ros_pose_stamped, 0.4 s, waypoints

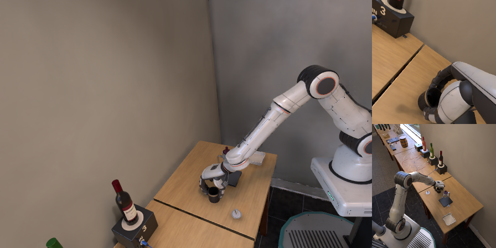R 695 30 48, 0 0 -100, 89 -45 0, 50, tips 21 30 176, 34 100 178, 9 101 177, -14 61 79, -31 60 72. Base. Camera 616 761 880, 18 -86 -48, -98 -12 -16
pose: {position: {x: 0.6950, y: 0.0301, z: 0.0475}, orientation: {x: 0.852, y: 0.523, z: 0.000, w: 0.001}}
gripper: {position: 0.0497}
thumb: {thumb_x: 0.0212, thumb_y: 0.0295, thumb_z: 0.1763}
index: {index_x: 0.0337, index_y: 0.1004, index_z: 0.1780}
middle: {middle_x: 0.0093, middle_y: 0.1006, middle_z: 0.1773}
ring: {ring_x: -0.0140, ring_y: 0.0613, ring_z: 0.0792}
little: {little_x: -0.0314, little_y: 0.0597, little_z: 0.0720}
base: {forward: 0.0000, left: 0.0000, turn_left: 0.000}

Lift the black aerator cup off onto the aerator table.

pose: {position: {x: 0.6943, y: 0.0300, z: 0.0463}, orientation: {x: 0.852, y: 0.523, z: -0.001, w: 0.001}}
gripper: {position: 0.0526}
thumb: {thumb_x: 0.0214, thumb_y: 0.0284, thumb_z: 0.1763}
index: {index_x: 0.0337, index_y: 0.1017, index_z: 0.1781}
middle: {middle_x: 0.0093, middle_y: 0.1018, middle_z: 0.1774}
ring: {ring_x: -0.0144, ring_y: 0.0609, ring_z: 0.0797}
little: {little_x: -0.0304, little_y: 0.0587, little_z: 0.0727}
base: {forward: 0.0004, left: -0.0001, turn_left: 0.000}
